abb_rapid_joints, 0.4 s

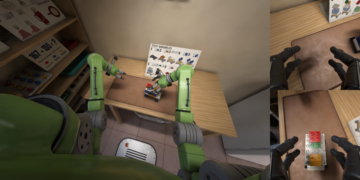R joints -7 -9 79 43 76 -123 71, 545 -3 138, 12 56 -82, 98 -21 0, 80, tips 19 -48 147, 18 48 147, -18 48 146, -18 -48 147. L joints 20 -28 96 50 59 -111 89, 569 273 173, 53 -22 -82, -39 -92 0, 72, tips 18 44 147, 18 -44 147, -18 -44 146, -18 44 147. Torso joints 661. Base. Head 15 56. Camera 102 20 697, 54 15 -83, 26 -96 0
T_ROB_R: MoveAbsJ [-7.1,-9.5,79.4,43.4,75.7,-122.8,71.3], vmax, fine, tool0;
T_ROB_R: g_MoveTo 80.0;
T_ROB_R: Set_thumb [18.7,-48.2,146.8];
T_ROB_R: Set_index [18.4,47.8,146.8];
T_ROB_R: Set_middle [-18.4,47.6,146.4];
T_ROB_R: Set_ring [-18.4,-47.7,146.6];
T_ROB_L: MoveAbsJ [20.3,-27.8,95.6,50.2,58.9,-110.6,88.6], vmax, fine, tool0;
T_ROB_L: g_MoveTo 72.0;
T_ROB_L: Set_thumb [18.4,44.1,146.8];
T_ROB_L: Set_index [18.4,-43.9,146.9];
T_ROB_L: Set_middle [-18.4,-43.9,146.4];
T_ROB_L: Set_ring [-18.4,43.8,146.7];
Set_torso [661.4];
Set_base [0.0,0.0,0.0];
Set_head [15.2,55.6];

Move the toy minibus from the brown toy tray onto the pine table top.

T_ROB_R: MoveAbsJ [-7.1,-10.2,75.6,44.7,72.9,-118.3,67.0], vmax, fine, tool0;
T_ROB_R: g_MoveTo 58.0;
T_ROB_R: Set_thumb [18.7,-35.6,146.8];
T_ROB_R: Set_index [18.4,35.7,146.8];
T_ROB_R: Set_middle [-18.4,35.2,146.4];
T_ROB_R: Set_ring [-18.4,-35.3,146.6];
T_ROB_L: g_MoveTo 72.3;
T_ROB_L: Set_thumb [18.4,44.3,146.8];
T_ROB_L: Set_index [18.4,-44.2,146.9];
T_ROB_L: Set_ring [-18.4,43.9,146.9];
Set_base [0.1,0.0,0.0];
